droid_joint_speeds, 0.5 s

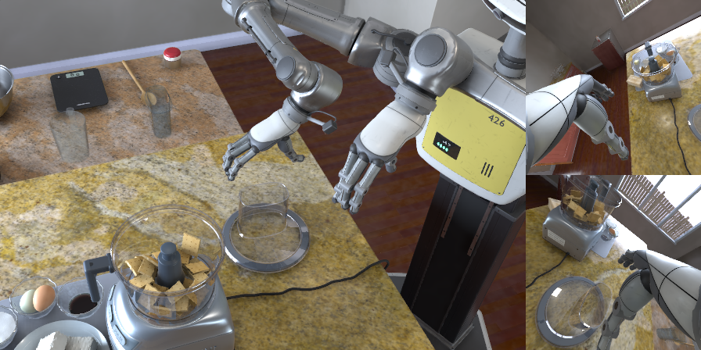R joints 78 85 -62 137 -112 92 -84, 463 -288 210, 0 0 -100, 90 -44 0, 104, tips 6 -32 119, 25 134 120, 7 135 120, -11 135 116. L joints 117 50 -69 122 90 -94 98, 528 0 440, 0 0 -100, -100 0 0, 104, tips 9 10 133, 25 -112 135, 7 -113 135, -11 -113 131. Torso joints 782. Camera 1173 376 1157, -52 -49 -70, -72 70 4

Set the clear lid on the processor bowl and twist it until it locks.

[-0.06, -0.05, -0.04, -0.01, -0.08, -0.01, 0.05, 0.00, 0.000, 0.000, 0.000, 0.000, 0.000, 0.000, 0.000, 0.000, 0.000, 0.000, 0.000, 0.000, 0.00, 0.00, 0.00, 0.00, 0.00, 0.00, 0.00, 0.00, 0.000, 0.000, 0.000, 0.000, 0.000, 0.000, 0.000, 0.000, 0.000, 0.000, 0.000, 0.000, 0.000]
